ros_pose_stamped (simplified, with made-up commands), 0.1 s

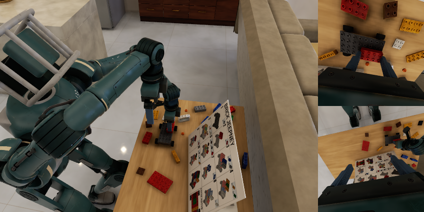R 416 15 402, 0 0 -100, 0 100 0, 110. L 449 238 63, 0 0 -100, 6 100 0, 57. Base. Camera 531 -503 929, -13 70 -70, 99 15 -3
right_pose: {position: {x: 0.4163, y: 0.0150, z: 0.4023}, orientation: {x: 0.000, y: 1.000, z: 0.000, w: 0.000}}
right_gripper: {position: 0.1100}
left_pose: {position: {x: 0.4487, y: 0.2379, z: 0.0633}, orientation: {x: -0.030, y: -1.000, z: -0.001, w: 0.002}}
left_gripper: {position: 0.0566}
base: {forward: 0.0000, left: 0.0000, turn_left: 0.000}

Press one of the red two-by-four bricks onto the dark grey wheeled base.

right_pose: {position: {x: 0.4163, y: 0.0150, z: 0.4020}, orientation: {x: 0.000, y: 1.000, z: 0.000, w: 0.000}}
left_pose: {position: {x: 0.4487, y: 0.2379, z: 0.0633}, orientation: {x: -0.035, y: -0.999, z: -0.001, w: 0.002}}
left_gripper: {position: 0.0716}
